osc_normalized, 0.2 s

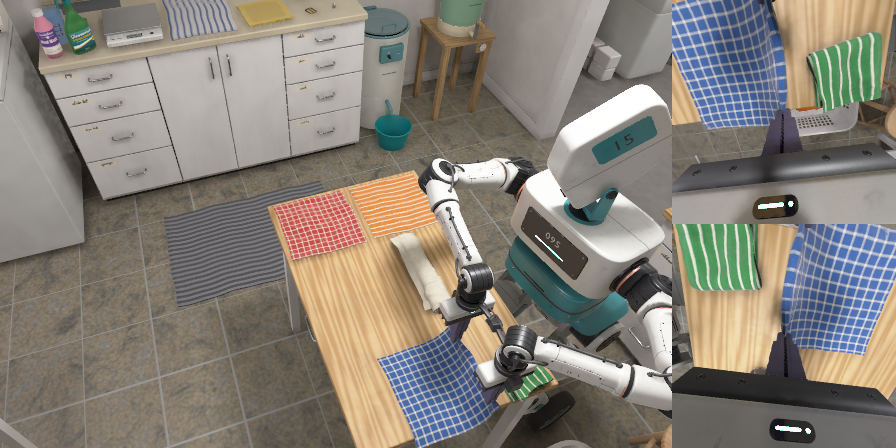R 438 28 866, 1 0 -100, 99 -16 1, 2. L 466 202 867, 1 0 -100, -99 16 -1, 2. Base. Camera 1053 468 2077, -32 -58 -75, -88 48 1

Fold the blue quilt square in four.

[-0.081, 0.015, 0.124, 0.000, 0.000, 0.000, 0.97, -0.084, 0.010, 0.122, 0.000, 0.000, 0.000, 0.98, 0.000, 0.000, 0.000]
